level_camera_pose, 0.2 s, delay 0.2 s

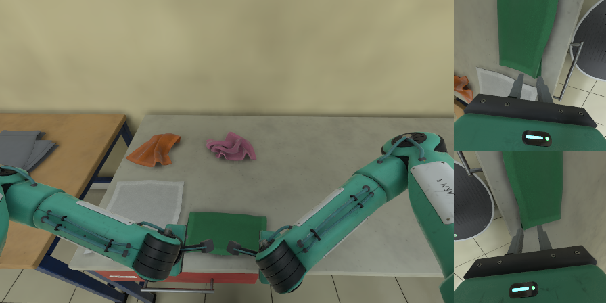R 106 617 200, 3 91 41, 6 -41 91, 30. L -130 618 218, 3 91 42, -7 42 -91, 29. Base. Head 0 46. Camera 1480, 0 72 70, 100 0 0
R526654300503591541506459591030 L468655304503591542493542409029 B500500500 E500500

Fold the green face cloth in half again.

R527645306501598517507483598034 L468645309502598517492517402032
